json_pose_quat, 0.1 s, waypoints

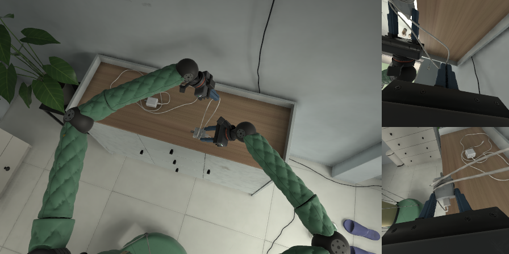R 750 -127 915, -5 81 -58, 100 6 0, 44. L 885 -138 1041, 7 -59 -81, 99 12 -1, 2. Camera 321 -218 2011, 37 14 -92, 29 -96 -2
{"right": {"position": [0.750, -0.127, 0.915], "rotation": [0.334, -0.608, -0.647, -0.315], "gripper": 0.044}, "left": {"position": [0.885, -0.138, 1.041], "rotation": [0.231, 0.629, 0.712, -0.209], "gripper": 0.002}}

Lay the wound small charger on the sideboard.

{"right": {"position": [0.740, -0.131, 0.937], "rotation": [0.350, -0.601, -0.640, -0.327], "gripper": 0.034}, "left": {"position": [0.901, -0.131, 1.017], "rotation": [0.223, 0.632, 0.715, -0.200]}}
